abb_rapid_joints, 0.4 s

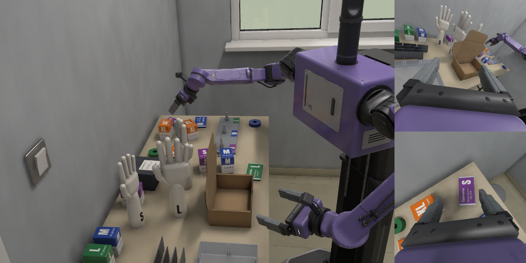R joints 147 123 38 100 15 79 22, 417 -689 106, 38 -49 -78, -78 -63 2, 85. L joints 157 56 -20 119 67 -63 60, 440 252 210, 41 -89 -19, -86 -45 23, 94. Torso joints 770. Base. Camera 875 992 896, -27 -84 -47, -94 34 -6
T_ROB_R: MoveAbsJ [147.3,122.5,37.8,99.8,14.5,78.8,22.3], vmax, fine, tool0;
T_ROB_R: g_MoveTo 85.0;
T_ROB_L: MoveAbsJ [156.5,56.1,-20.3,119.4,67.0,-63.2,59.5], vmax, fine, tool0;
T_ROB_L: g_MoveTo 94.0;
Set_torso [770.5];
Set_base [0.0,0.0,0.0];

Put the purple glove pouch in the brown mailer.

T_ROB_R: MoveAbsJ [151.6,120.9,32.0,93.8,13.5,78.0,28.0], vmax, fine, tool0;
Set_base [-0.2,0.0,0.0];
